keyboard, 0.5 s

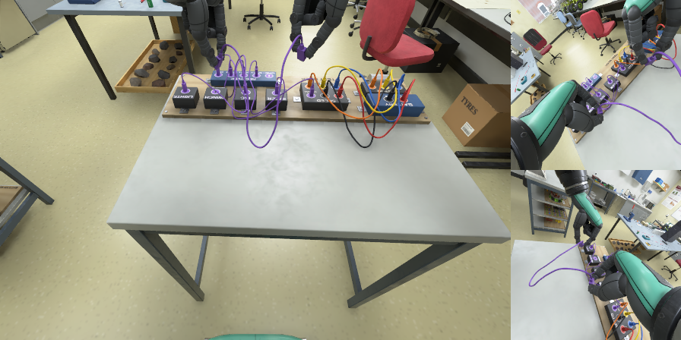R 79 158 395, -22 97 -7, -77 -13 63, 2, tips 14 34 125, 16 59 126, 7 45 64, -10 42 57, -22 41 52. L -70 186 421, 14 99 -4, -41 2 -91, 2, tips 14 -35 124, 15 -60 126, 7 -45 64, -10 -42 58, -21 -41 52. Base. Head 0 40. Camera 400, 0 77 64, 100 0 0

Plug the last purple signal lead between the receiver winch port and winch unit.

R> d12 r45 w33 k10 e32 j11 x2 thumb 0 2 -1 index -1 0 0 ring 0 0 1 little 0 -1 1 L> a34 r18 w22 k4 q24 l9 x2
